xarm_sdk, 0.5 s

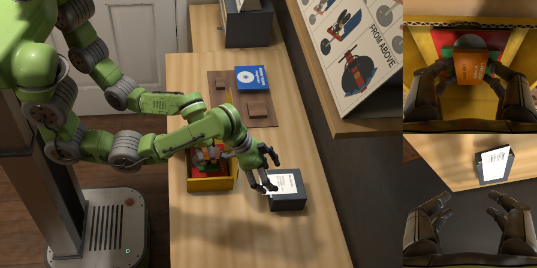R 652 -304 232, 56 -14 -82, 25 97 0, 70, tips 18 -43 147, 18 42 147, -18 42 147, -18 -42 147. L 499 -74 49, 22 0 -97, 0 100 0, 51, tips 18 34 147, 18 -33 146, -18 -33 146, -18 34 147. Base. Camera 402 -987 1249, 5 64 -77, 100 -7 1
right.set_servo_cartesian([651.6, -304.2, 231.8, 180.0, 35.1, 165.8])
right.set_gripper_position(470)
right.move_thumb(18.4, -43.3, 146.8)
right.move_index(18.4, 42.5, 146.8)
right.move_middle(-18.4, 42.5, 146.8)
right.move_ring(-18.4, -42.5, 146.8)
left.set_servo_cartesian([498.6, -74.3, 49.3, -179.8, 12.9, 179.9])
left.set_gripper_position(342)
left.move_thumb(18.4, 33.9, 146.5)
left.move_index(18.4, -32.8, 146.2)
left.move_middle(-18.4, -33.0, 146.4)
left.move_ring(-18.4, 34.5, 146.8)
base.move(0.0, 0.0, 0.0)

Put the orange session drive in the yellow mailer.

right.set_servo_cartesian([652.2, -304.3, 231.4, 180.0, 35.0, 165.8])
right.set_gripper_position(472)
right.move_thumb(18.4, -43.1, 146.8)
right.move_index(18.4, 42.8, 146.8)
right.move_middle(-18.4, 42.8, 146.8)
right.move_ring(-18.4, -42.8, 146.8)
left.set_servo_cartesian([498.4, -74.1, 47.1, -180.0, 12.9, 179.8])
left.set_gripper_position(443)
left.move_thumb(18.4, 41.4, 146.5)
left.move_index(18.4, -41.3, 147.0)
left.move_middle(-18.4, -40.0, 146.4)
left.move_ring(-18.4, 40.8, 146.8)
base.move(0.0, -0.1, 0.0)
